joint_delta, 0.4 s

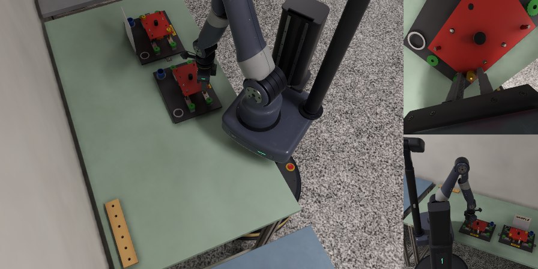R joints 98 34 126 1 19 -37, 24 -263 908, 1 -1 -100, -89 -46 0, 28. Torso joints 584. Base. Camera 800 259 2134, -41 -28 -87, -56 83 -1

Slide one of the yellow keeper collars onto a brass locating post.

R501460499498541501501 B500500500
